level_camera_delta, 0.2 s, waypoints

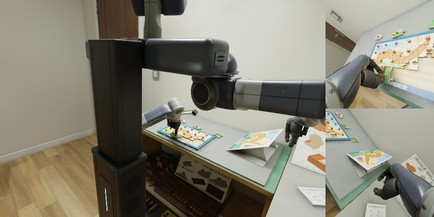R 518 329 612, 1 100 4, 30 -4 95, 12, tips 15 28 125, 15 66 126, 6 44 74, -10 40 66, -21 39 60. L 96 466 933, 1 100 4, -4 4 -100, 0, tips 15 -37 124, 17 -58 126, 6 -44 70, -10 -40 62, -21 -39 56. Base. Camera 518, 1 32 95, 100 -4 0

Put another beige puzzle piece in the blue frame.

R500500500500500500499t500499500i500500500m500499499r500500499l500500499 L505482500500506500500t502483494i502517493m500500497r500500497l501500498 B500500500
